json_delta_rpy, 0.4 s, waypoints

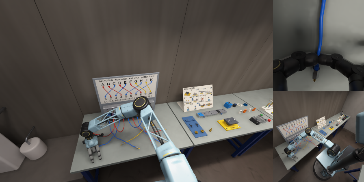R 570 490 14, 0 0 -100, -96 -27 0, 0, tips 0 -11 157, 30 109 170, 0 7 158, -30 107 170. Base. Head -9 36. Camera 27 191 1001, 80 -12 -58, -15 -99 0

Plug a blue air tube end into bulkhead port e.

{"arm": {"position": {"x": -2.0, "y": 0.3, "z": 28.0}, "rotation": {"roll": 0.3, "pitch": -0.7, "yaw": 0.0}, "thumb": {"thumb_x": 0.0, "thumb_y": 15.7, "thumb_z": -10.2}, "index": {"index_x": 0.0, "index_y": -0.6, "index_z": -0.1}, "middle": {"middle_x": 0.0, "middle_y": -23.3, "middle_z": -17.6}, "ring": {"ring_x": 0.0, "ring_y": -10.3, "ring_z": 5.5}}, "base": {"forward": 0.3, "left": 0.0, "turn_left": 0.0}, "head": {"pan": -0.2, "tilt": 0.1}}
